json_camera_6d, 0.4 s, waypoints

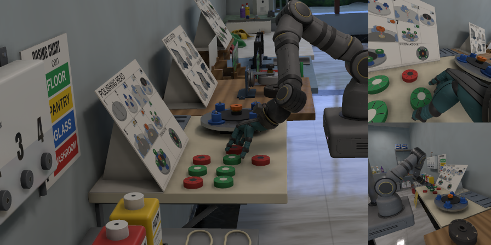R 142 78 1700, -44 90 -1, -46 -21 86, 45, tips 13 0 105, 13 77 107, 5 36 62. Base. Camera 581, -6 -96 -27
{"arm": {"position": [0.142, 0.078, 1.700], "rotation": [-0.772, -0.381, -0.508, -0.461, -0.214, 0.861], "gripper": 0.045, "thumb": [0.013, 0.000, 0.105], "index": [0.013, 0.077, 0.107], "middle": [0.005, 0.036, 0.062]}, "base": [0.000, 0.000, 0.000]}

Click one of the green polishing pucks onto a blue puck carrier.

{"arm": {"position": [0.135, 0.096, 1.702], "rotation": [-0.770, -0.384, -0.509, -0.463, -0.212, 0.860], "gripper": 0.038, "thumb": [0.013, 0.000, 0.105], "index": [0.013, 0.081, 0.105], "middle": [0.005, 0.036, 0.063]}, "base": [0.000, 0.000, 0.000]}
